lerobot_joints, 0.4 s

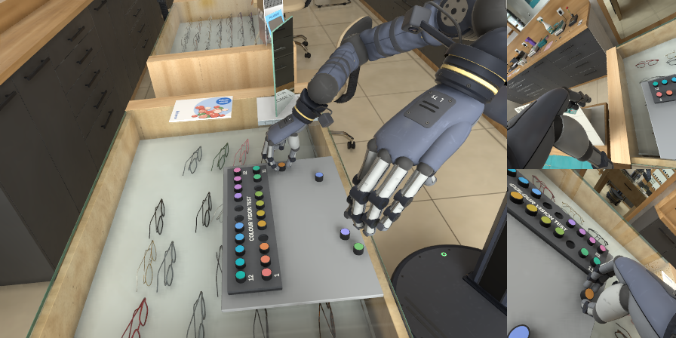R joints 18 62 -29 120 29 -77 62, 493 -353 827, 2 -1 -100, 94 -35 2, 18, tips 15 31 124, 24 64 125, 6 64 125, -9 40 66, -21 39 59. L joints 93 30 -65 94 62 -97 56, 600 112 1116, 0 0 -100, -100 0 0, 96, tips 15 12 123, 21 -106 124, 4 -106 125, -13 -107 122, -28 -104 102. Torso joints 647. Base. Camera 886 356 1435, -32 -73 -61, -88 46 -9
{"right_j1.pos": 17.8, "right_j2.pos": 62.2, "right_j3.pos": -29.0, "right_j4.pos": 119.7, "right_j5.pos": 29.5, "right_j6.pos": -76.6, "right_j7.pos": 62.3, "right_grip.pos": 18, "right_thumb_x.pos": 14.8, "right_thumb_y.pos": 31.5, "right_thumb_z.pos": 124.1, "right_index_x.pos": 24.0, "right_index_y.pos": 63.8, "right_index_z.pos": 125.0, "right_middle_x.pos": 5.9, "right_middle_y.pos": 64.3, "right_middle_z.pos": 124.8, "right_ring_x.pos": -9.5, "right_ring_y.pos": 39.8, "right_ring_z.pos": 65.9, "right_little_x.pos": -21.1, "right_little_y.pos": 39.0, "right_little_z.pos": 59.3, "left_j1.pos": 93.4, "left_j2.pos": 29.7, "left_j3.pos": -65.4, "left_j4.pos": 93.8, "left_j5.pos": 61.6, "left_j6.pos": -97.5, "left_j7.pos": 55.9, "left_grip.pos": 100, "left_thumb_x.pos": 15.1, "left_thumb_y.pos": 12.0, "left_thumb_z.pos": 123.1, "left_index_x.pos": 21.1, "left_index_y.pos": -105.7, "left_index_z.pos": 124.2, "left_middle_x.pos": 4.0, "left_middle_y.pos": -106.2, "left_middle_z.pos": 125.3, "left_ring_x.pos": -12.5, "left_ring_y.pos": -106.9, "left_ring_z.pos": 121.5, "left_little_x.pos": -28.1, "left_little_y.pos": -104.4, "left_little_z.pos": 102.2, "t1.pos": 647.4, "forward.pos": 0.0, "left.pos": 0.0, "turn_left.pos": 0.0}

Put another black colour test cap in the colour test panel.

{"right_j1.pos": 20.4, "right_j2.pos": 62.2, "right_j3.pos": -28.3, "right_j4.pos": 120.9, "right_j5.pos": 31.7, "right_j6.pos": -79.6, "right_j7.pos": 61.3, "right_grip.pos": 14, "right_thumb_x.pos": 15.2, "right_thumb_y.pos": 35.0, "right_thumb_z.pos": 124.1, "right_index_x.pos": 23.3, "right_index_y.pos": 62.1, "right_index_z.pos": 125.3, "right_middle_x.pos": 6.9, "right_middle_y.pos": 62.8, "right_middle_z.pos": 125.1, "right_ring_x.pos": -10.0, "right_ring_y.pos": 40.3, "right_ring_z.pos": 64.8, "right_little_x.pos": -20.9, "right_little_y.pos": 38.9, "right_little_z.pos": 59.3, "left_j1.pos": 93.4, "left_j2.pos": 29.8, "left_j3.pos": -65.4, "left_j4.pos": 93.8, "left_j5.pos": 61.6, "left_j6.pos": -97.5, "left_j7.pos": 55.9, "left_grip.pos": 100, "left_thumb_x.pos": 15.1, "left_thumb_y.pos": 12.0, "left_thumb_z.pos": 123.1, "left_index_x.pos": 21.1, "left_index_y.pos": -105.7, "left_index_z.pos": 124.2, "left_middle_x.pos": 4.0, "left_middle_y.pos": -106.2, "left_middle_z.pos": 125.3, "left_ring_x.pos": -12.5, "left_ring_y.pos": -106.9, "left_ring_z.pos": 121.5, "left_little_x.pos": -28.1, "left_little_y.pos": -104.4, "left_little_z.pos": 102.2, "t1.pos": 647.4, "forward.pos": 0.1, "left.pos": 0.0, "turn_left.pos": 0.0}
